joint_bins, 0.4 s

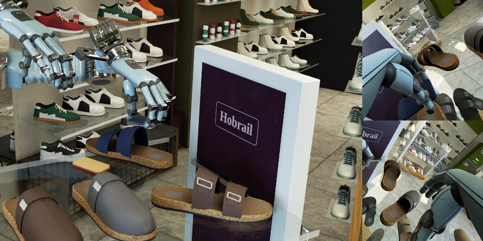R joints 117 55 -62 102 79 -96 72, 505 -25 1388, 0 0 -100, 100 0 0, 108, tips 16 23 126, 25 155 127, 7 155 127, -11 156 122, -28 156 103. L joints 70 64 -32 101 65 -80 41, 606 183 1261, 1 -9 -100, -99 12 -2, 47, tips 16 -57 128, 25 -121 127, 6 -121 127, -11 -120 123, -28 -119 106. Torso joints 473. Camera 1387 -826 1692, -52 79 -32, 83 56 5

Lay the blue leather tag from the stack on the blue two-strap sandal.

128 128 128 128 128 128 128 255 128 128 128 128 128 128 128 128 128 128 128 128 128 128 128 131 116 111 130 85 105 186 76 128 128 128 128 128 128 128 128 128 128 128 128 128 128 128 128
